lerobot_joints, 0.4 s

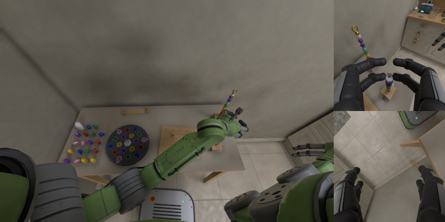R joints 63 4 80 22 128 137 6, 300 -634 219, 0 0 -100, 51 86 0, 126, tips 18 -74 147, 18 74 147, -18 74 147, -18 -74 147. L joints -55 -22 78 56 15 -63 110, 437 -296 292, 51 -67 -53, -80 -61 0, 12, tips 18 14 131, 18 -14 130, -18 -14 131, -18 15 131. Torso joints 777. Base. Camera 105 1 814, 58 4 -81, 6 -100 0
{"right_j1.pos": 63.2, "right_j2.pos": 4.5, "right_j3.pos": 80.2, "right_j4.pos": 22.5, "right_j5.pos": 128.5, "right_j6.pos": 136.6, "right_j7.pos": 6.2, "right_grip.pos": 100, "right_thumb_x.pos": 18.4, "right_thumb_y.pos": -73.8, "right_thumb_z.pos": 146.7, "right_index_x.pos": 18.4, "right_index_y.pos": 73.7, "right_index_z.pos": 146.7, "right_middle_x.pos": -18.4, "right_middle_y.pos": 73.7, "right_middle_z.pos": 146.7, "right_ring_x.pos": -18.4, "right_ring_y.pos": -73.7, "right_ring_z.pos": 146.7, "left_j1.pos": -55.0, "left_j2.pos": -21.6, "left_j3.pos": 77.6, "left_j4.pos": 56.3, "left_j5.pos": 14.8, "left_j6.pos": -63.4, "left_j7.pos": 109.8, "left_grip.pos": 10, "left_thumb_x.pos": 18.4, "left_thumb_y.pos": 14.2, "left_thumb_z.pos": 130.7, "left_index_x.pos": 18.4, "left_index_y.pos": -13.8, "left_index_z.pos": 130.4, "left_middle_x.pos": -18.4, "left_middle_y.pos": -14.4, "left_middle_z.pos": 130.7, "left_ring_x.pos": -18.4, "left_ring_y.pos": 14.5, "left_ring_z.pos": 131.0, "t1.pos": 777.4, "forward.pos": 0.0, "left.pos": 0.0, "turn_left.pos": 0.0}

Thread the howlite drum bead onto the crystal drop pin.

{"right_j1.pos": 63.2, "right_j2.pos": 4.5, "right_j3.pos": 80.3, "right_j4.pos": 22.5, "right_j5.pos": 128.5, "right_j6.pos": 136.6, "right_j7.pos": 6.2, "right_grip.pos": 100, "right_thumb_x.pos": 18.4, "right_thumb_y.pos": -73.8, "right_thumb_z.pos": 146.7, "right_index_x.pos": 18.4, "right_index_y.pos": 73.6, "right_index_z.pos": 146.7, "right_middle_x.pos": -18.4, "right_middle_y.pos": 73.6, "right_middle_z.pos": 146.7, "right_ring_x.pos": -18.4, "right_ring_y.pos": -73.6, "right_ring_z.pos": 146.7, "left_j1.pos": -55.1, "left_j2.pos": -21.8, "left_j3.pos": 76.8, "left_j4.pos": 56.2, "left_j5.pos": 14.2, "left_j6.pos": -62.1, "left_j7.pos": 109.6, "left_grip.pos": 9, "left_thumb_x.pos": 18.4, "left_thumb_y.pos": 13.8, "left_thumb_z.pos": 130.1, "left_index_x.pos": 18.4, "left_index_y.pos": -14.1, "left_index_z.pos": 130.5, "left_middle_x.pos": -18.4, "left_middle_y.pos": -8.5, "left_middle_z.pos": 128.5, "left_ring_x.pos": -18.4, "left_ring_y.pos": 8.0, "left_ring_z.pos": 127.5, "t1.pos": 777.5, "forward.pos": -0.1, "left.pos": 0.0, "turn_left.pos": 0.0}
